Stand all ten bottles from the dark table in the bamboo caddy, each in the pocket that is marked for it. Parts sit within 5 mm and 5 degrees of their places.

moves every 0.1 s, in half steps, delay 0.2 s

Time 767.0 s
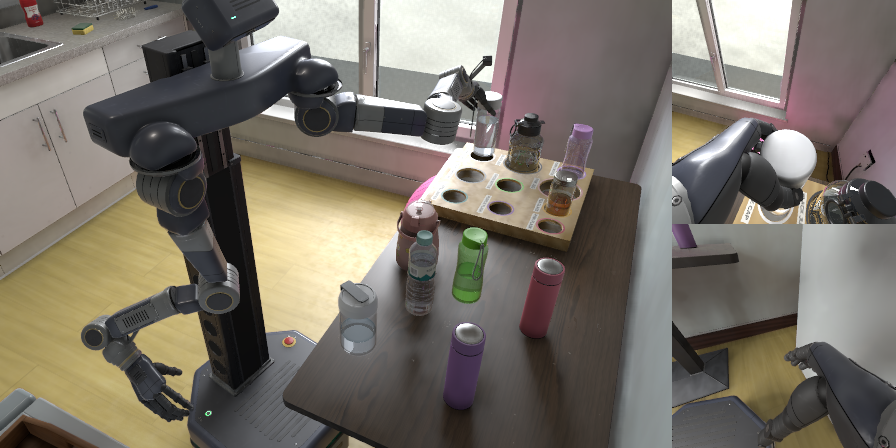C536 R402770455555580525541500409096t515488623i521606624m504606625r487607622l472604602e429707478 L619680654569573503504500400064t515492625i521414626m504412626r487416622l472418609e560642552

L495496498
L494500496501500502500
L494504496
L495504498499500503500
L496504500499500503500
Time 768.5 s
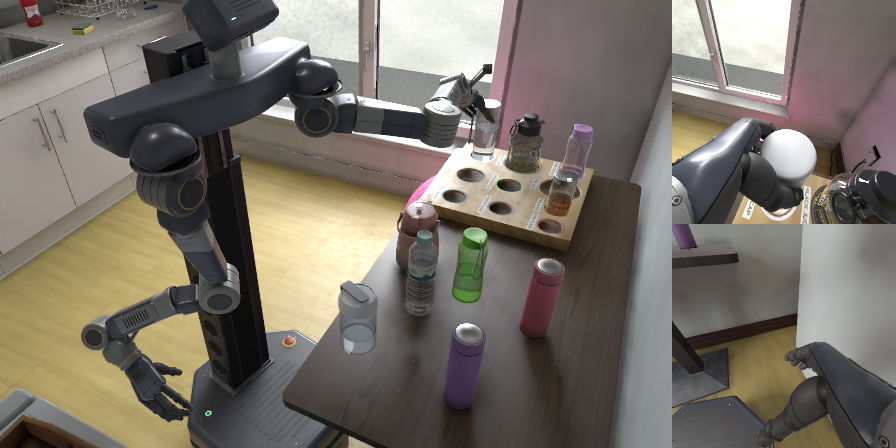C536 R402770455555580525541500409096t515488623i521606624m504606625r487607622l472604602e429708478 L618687654567574503504500400064t515492624i521414625m504412626r487416622l472418609e560645552

L497506499
L497506499
L496506500
L496506500
L496506500
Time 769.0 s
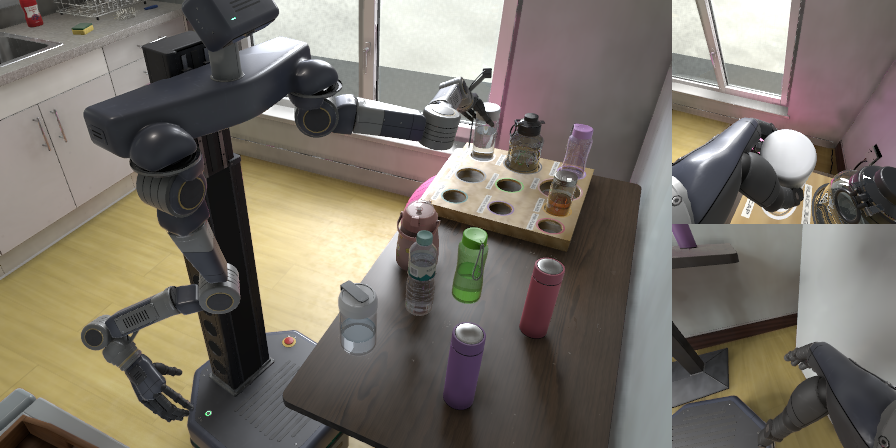C536 R402770455555580525541500409096t515488623i521606624m504606625r487607622l472604602e429708478 L619690654567574503504500400064t515492624i521414625m504412626r487416622l472418609e560647552

L496502500
L496498500
hold
hold
hold
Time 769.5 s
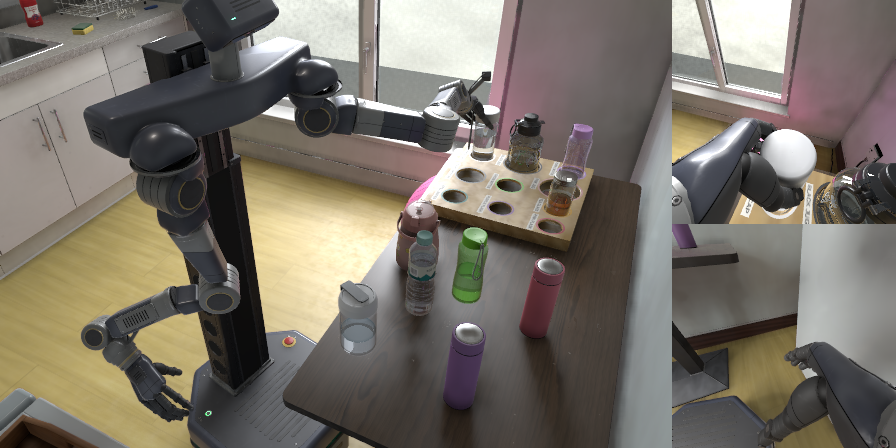C536 R402770455555580525541500409096t515488623i521606624m504606625r487607622l472604602e429708478 L618692654567574503504500400064t515492624i521414625m504412626r487416622l472418609e559648552

L497498499t500485499i500507500m500507499r500502500
L495496498t500499500i500501500m500501500r500501500
L493494498t500501500i500499500m500499500r500499500l500498500
L491490499t500502500i500497500m500497500r500497500l500497500
L483482500t500502500i500496500m500496500r500495500l500496500
